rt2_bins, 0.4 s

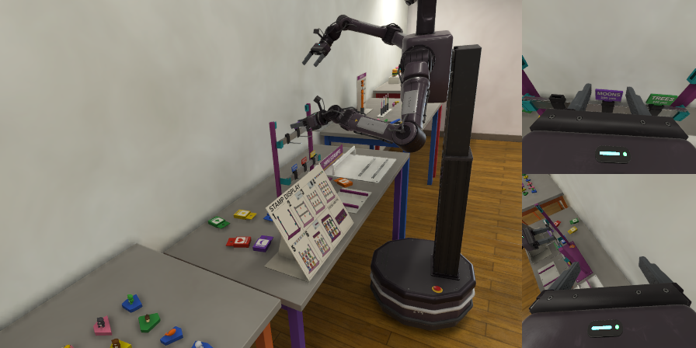R 628 -223 581, 51 54 -66, 75 -66 4, 110. L 582 196 357, 95 -17 -26, -18 -98 0, 64. Base. Camera 39 1716 800, 41 -82 -39, -91 -40 -11

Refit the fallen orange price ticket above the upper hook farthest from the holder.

0 128 128 128 128 128 128 0 92 135 134 142 126 124 107 128 128 128
